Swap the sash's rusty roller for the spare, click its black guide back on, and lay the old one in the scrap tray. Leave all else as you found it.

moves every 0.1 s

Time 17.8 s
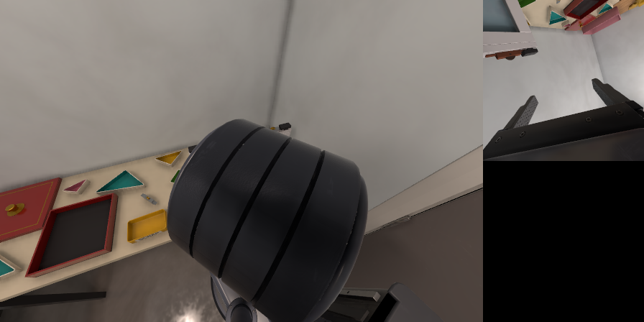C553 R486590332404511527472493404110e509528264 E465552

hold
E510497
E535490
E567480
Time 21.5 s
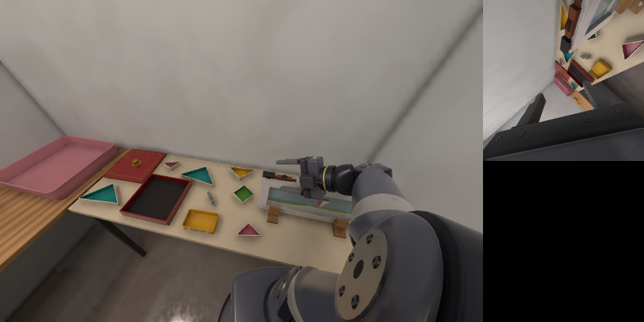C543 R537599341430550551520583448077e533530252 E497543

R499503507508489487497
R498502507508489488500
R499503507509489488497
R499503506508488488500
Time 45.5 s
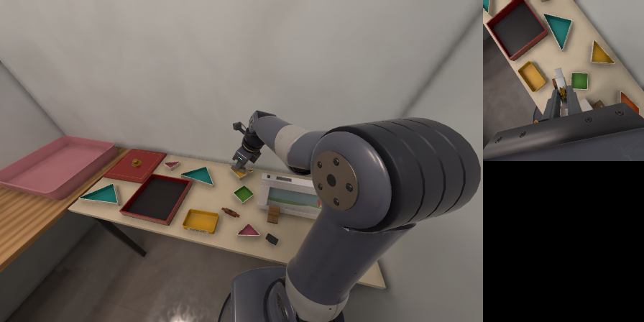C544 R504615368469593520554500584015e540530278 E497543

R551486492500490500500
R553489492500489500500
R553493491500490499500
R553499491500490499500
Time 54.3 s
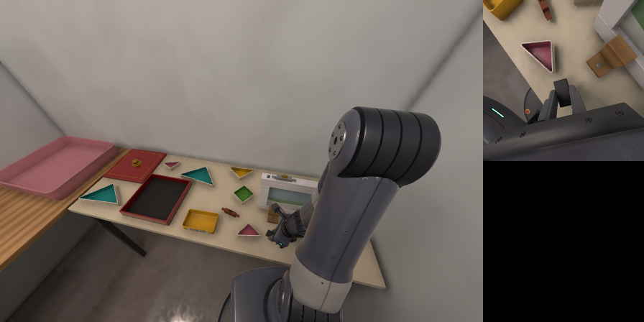C543 R538671323469593521556500583025e551534293 E497543

R500453504500495500500
R500449505499494500500
R500447506499494500500
R499447508500494500500
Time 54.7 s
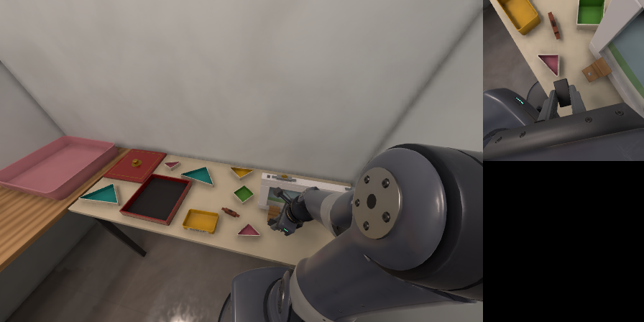C543 R538649325468593518549500587025e542528264 E497543

R498448511500494501500
R498449515500494501500
R498449520500494501500
R497452524500494501500
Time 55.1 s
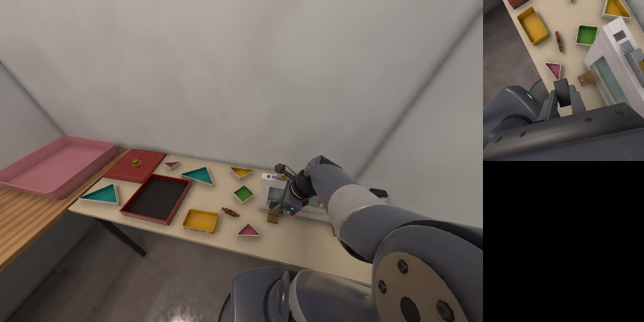C543 R538629330467593516542499591025e539529251 E497543

R496454529500494501500
R496460535500494501500
R495468541500494501500
R495479546500494501500
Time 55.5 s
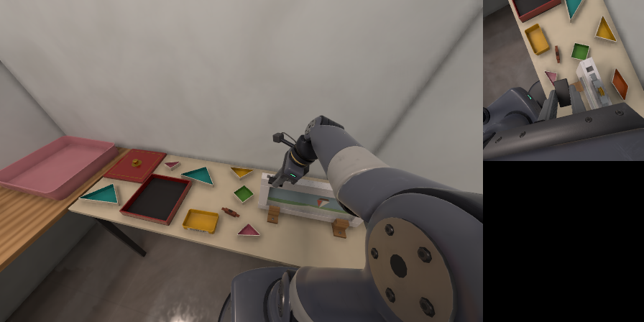C543 R536608345466593512533500595025e542528259 E497543

R495495546500494501500
R496512540500495500500
R497527528500496500500
R498529515501497500500
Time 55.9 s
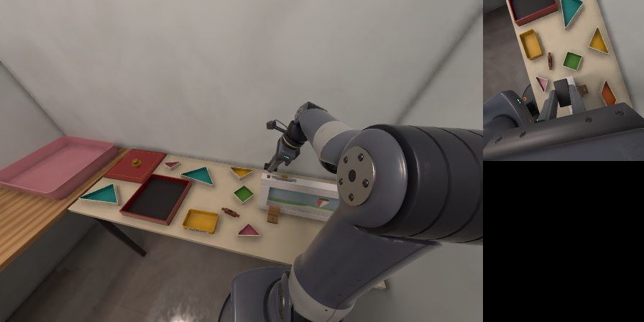C544 R534610361465593509526501597025e544530278 E497543

R500523505
R501513501501499500500
R501505500
R500501499
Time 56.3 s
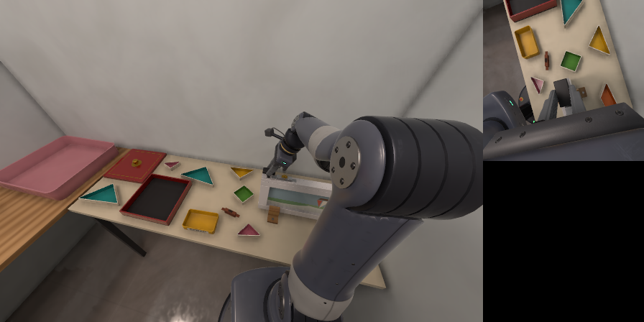C544 R534618364464593509523500597025e545530282 E497543

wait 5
R501500499
hold
hold
hold
R501501500
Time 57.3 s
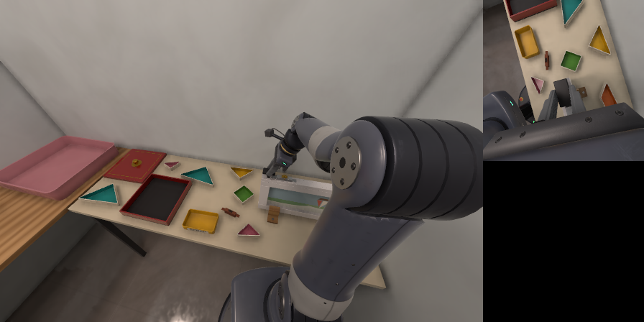C543 R534619363465593509523500597025e545530282 E497543

R501504500
R501506500
R501506499
R500505499
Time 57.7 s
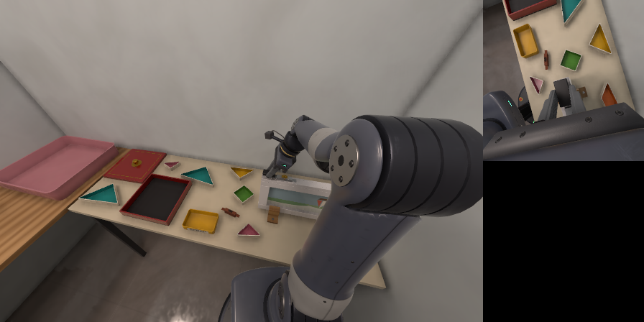C543 R534621363464593509523500597025e545530283 E497543

R500505500
R500506500
R500505500500500500500
hold
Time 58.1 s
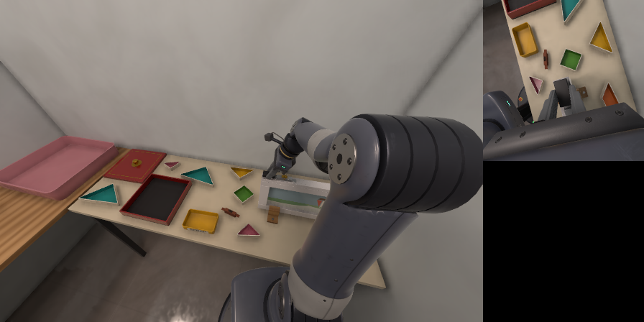C543 R534623364465593508523500597025e545531284 E497543

R500502500
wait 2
R500505500
R500509500
R500512500
R500515500
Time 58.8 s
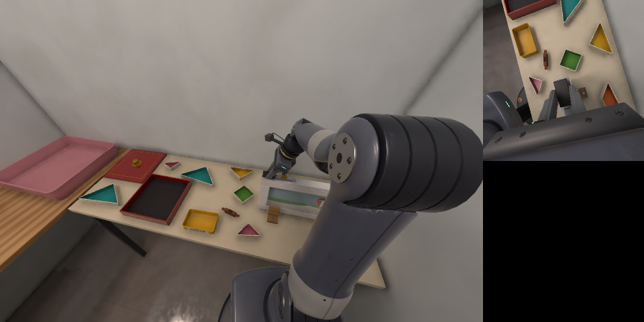C543 R535623364464593509523499597025e545531285 E497543

hold
R500513500
R500508500
R499502500
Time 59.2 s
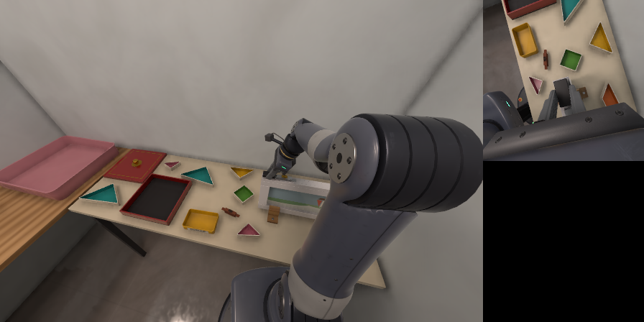C543 R535623364464593509523500597025e545531284 E497543

R499499500
R500497500
R500496500
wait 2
R500498500
R500499500500500500510
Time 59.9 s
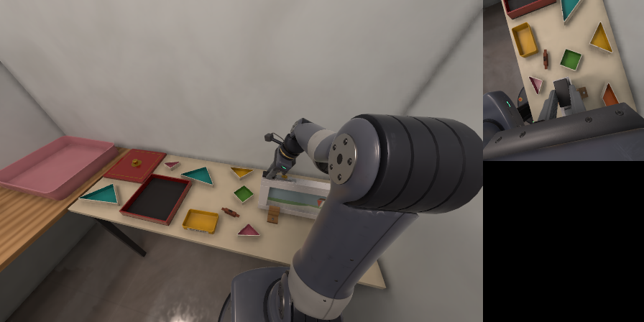C544 R534623363464593509523500597025e545531284 E497543

R500499500500500500509
hold
hold
hold
hold
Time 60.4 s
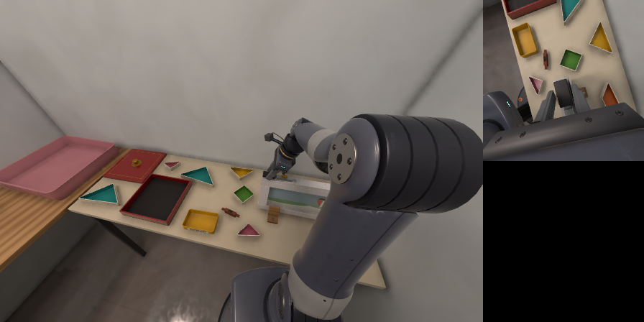C544 R534623364464593509523500597034e545531284 E497543

R500494500500500500504
R500488499500500500508
R498481499
R494478498500501500500
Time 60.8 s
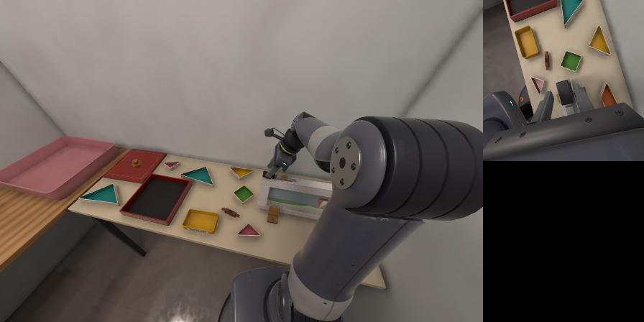C543 R534618363465593509523500597042e545530282 E497543

R482483496500502500500
R469493493500503500500
R460505491500504500500
R457515490500504501500
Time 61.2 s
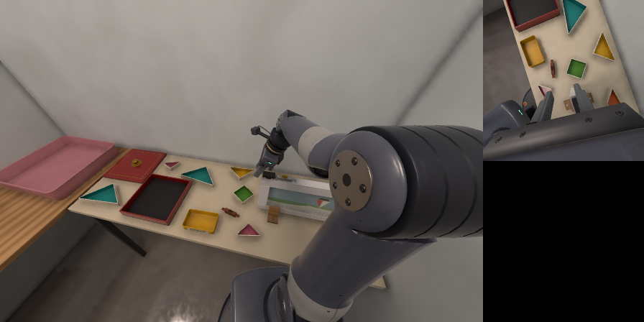C543 R519616361465593511528500596042e542529277 E497543

R457524490500504501500
R461530491500504501500
R465536492500505501500
R470539493500505501500
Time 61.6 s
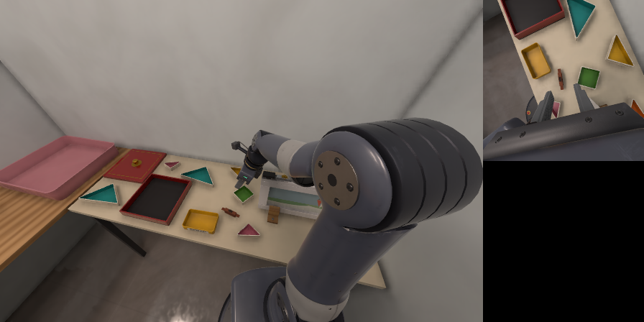C543 R502630357465593513535500594042e539530279 E497543

R475543494501504501500
R480545495501504501500
R486547496500505501500
R490548497500505501500
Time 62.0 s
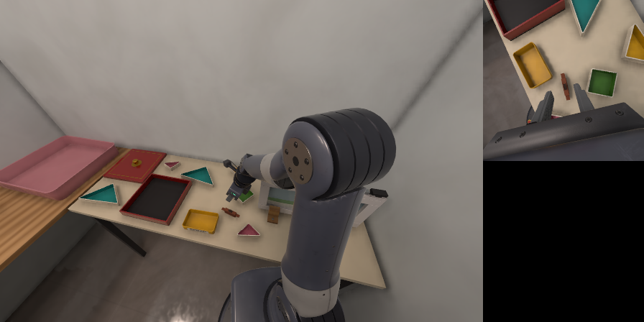C543 R495648356465592515540500592042e533533291 E497543

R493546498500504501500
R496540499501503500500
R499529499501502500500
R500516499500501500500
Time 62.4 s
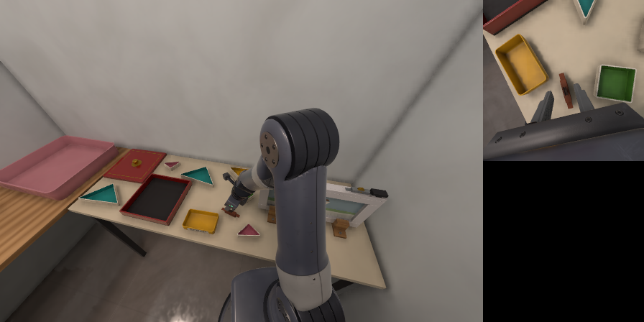C544 R492666355465592517545500589042e528539304 E497543

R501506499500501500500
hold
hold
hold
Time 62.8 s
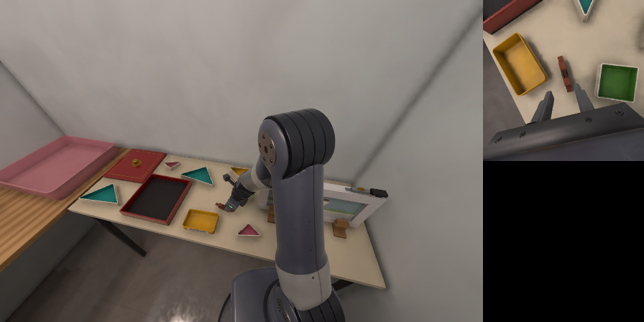C544 R492667355466592518545500589042e527540305 E497543

hold
R500505500
R500512500500500500490
R500521500
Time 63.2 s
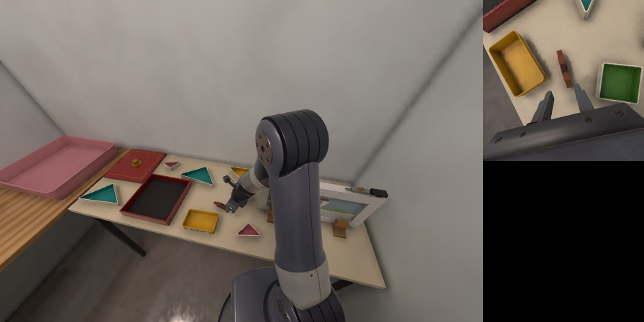C543 R492671356466592518545500589037e526541307 E497543

R500526500500501500486
R501523500
R501514499
R501506499
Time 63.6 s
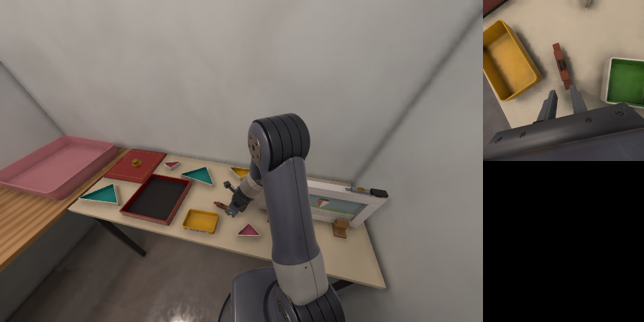C544 R492679355466592518546500589027e523547315 E497543

hold
hold
R501499499500500500473
hold
hold
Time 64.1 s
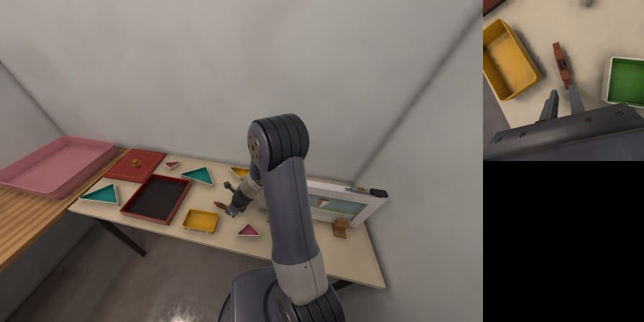C544 R492679355466592518546500589018e523547315 E497543

hold
hold
hold
hold
hold
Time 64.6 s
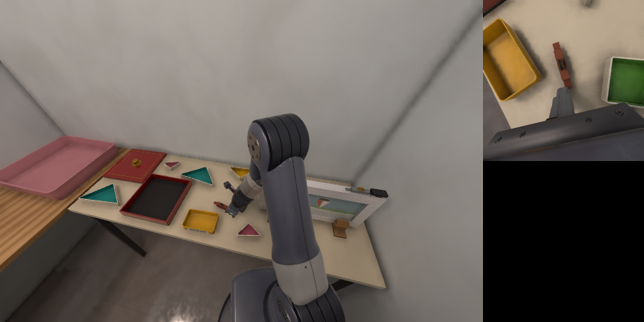C544 R492679355466592518546500589000e523547315 E497543

R500494500500500500510
R500487501500500500527
R497479503
R492476507500499501526
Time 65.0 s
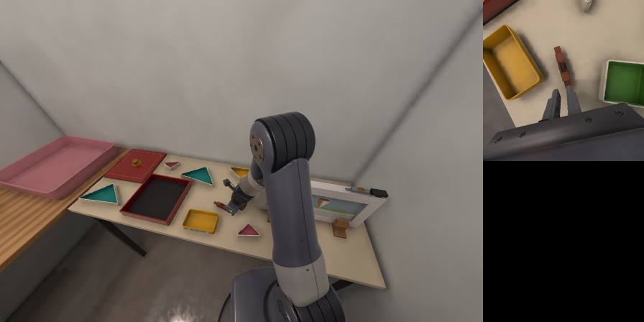C544 R491674356466592518546500589019e524544311 E497543

R484479515
R479486520500499500512
R481491517
R487495511
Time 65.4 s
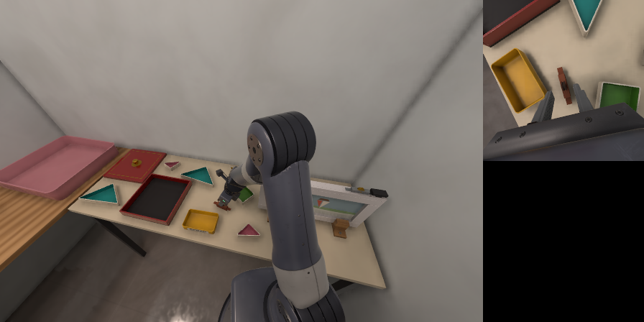C544 R483668363466592517545500589040e522543309 E497543

R494497505
hold
hold
hold
hold
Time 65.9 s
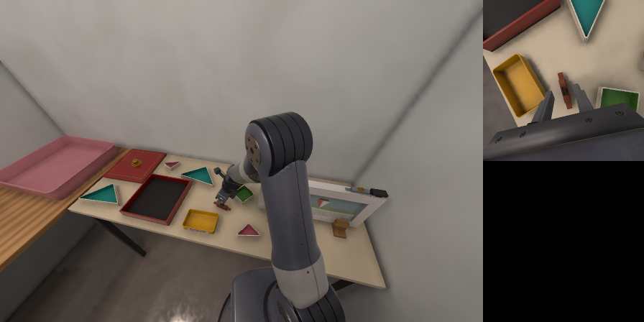C544 R482667365465592517545500589040e522544310 E497543

R501505499
R501512498500500500492
R500520497
R500525497500500500490
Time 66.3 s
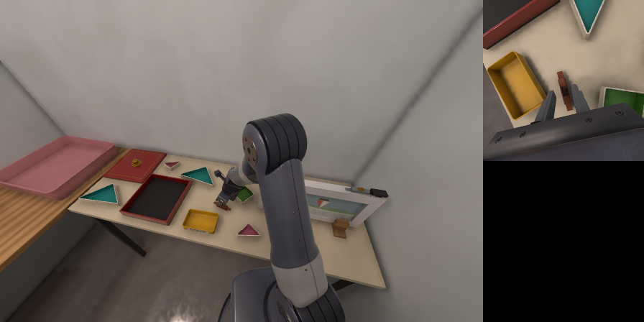C544 R482671364465592517545500589033e520546313 E497543

R500522498
R501515499
R501506500
R501501500
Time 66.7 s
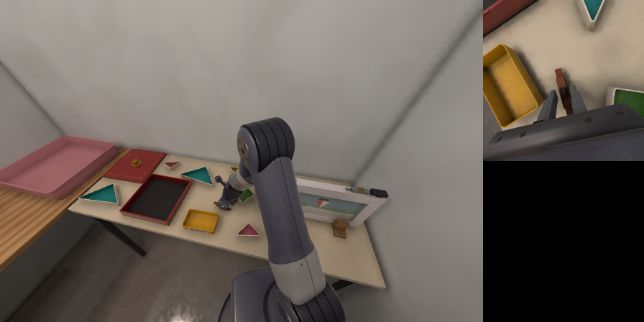C544 R481679364465592517545500589027e518550318 E497543

hold
R501499499500501500473
hold
hold
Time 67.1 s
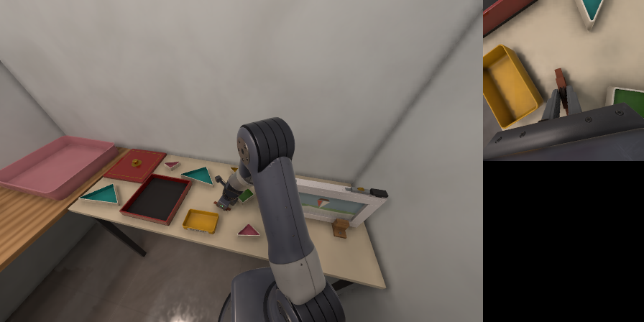C544 R481679364466592517546500589016e518550317 E497543

hold
hold
hold
R501494499
R500487498500499500500
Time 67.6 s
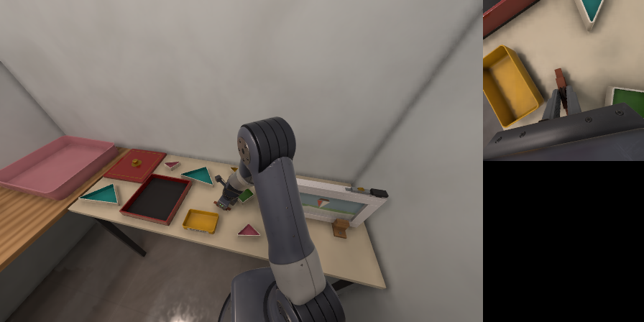C544 R481679364466592517546500589015e518550317 E497543

R495476494501495501500
R488468488500492501500
R480469478500490500500
R472474470500489500500
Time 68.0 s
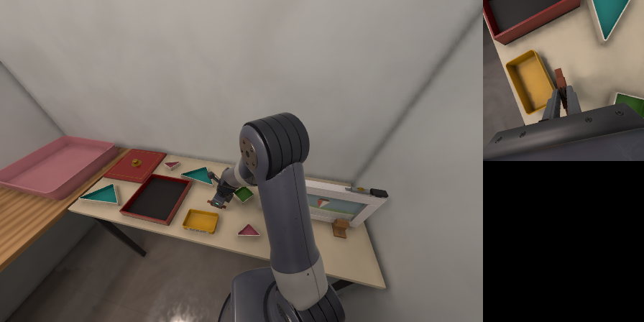C544 R476667359464592514536500593015e519543308 E497543

R467482466500489500500
R467490466500489500500
R474501472500490501500
R482508480499493501500
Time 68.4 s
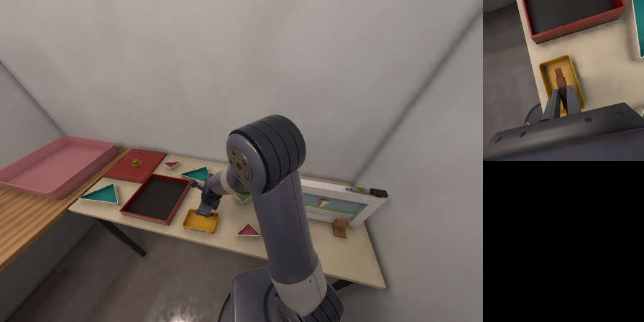C543 R462663344462592508519500598015e515541300 E497543

R492512490499496500500
R498512496
R501507500
hold
